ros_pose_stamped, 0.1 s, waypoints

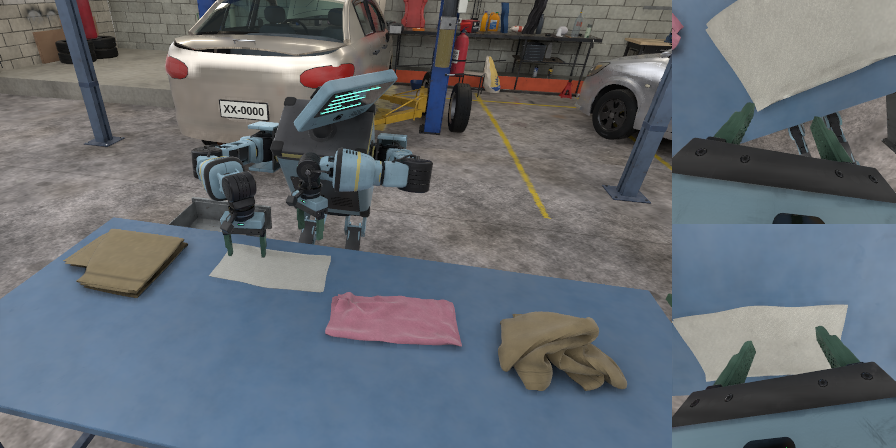R 628 -107 916, -1 0 -100, 16 -99 -1, 85. L 482 42 923, 4 1 -100, -59 -81 -3, 79. Base. Camera 1524 327 1588, -84 -17 -51, -20 98 2
right_pose: {position: {x: 0.6281, y: -0.1073, z: 0.9157}, orientation: {x: -0.997, y: -0.078, z: 0.004, w: 0.002}}
right_gripper: {position: 0.0850}
left_pose: {position: {x: 0.4824, y: 0.0423, z: 0.9226}, orientation: {x: -0.951, y: 0.308, z: -0.018, w: 0.011}}
left_gripper: {position: 0.0794}
base: {forward: 0.0000, left: 0.0000, turn_left: 0.000}

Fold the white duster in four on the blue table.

right_pose: {position: {x: 0.6290, y: -0.0984, z: 0.9084}, orientation: {x: -0.996, y: -0.088, z: 0.004, w: 0.002}}
left_pose: {position: {x: 0.4851, y: 0.0299, z: 0.9183}, orientation: {x: -0.964, y: 0.265, z: -0.016, w: 0.010}}
left_gripper: {position: 0.0813}
base: {forward: 0.0000, left: -0.0001, turn_left: -0.001}
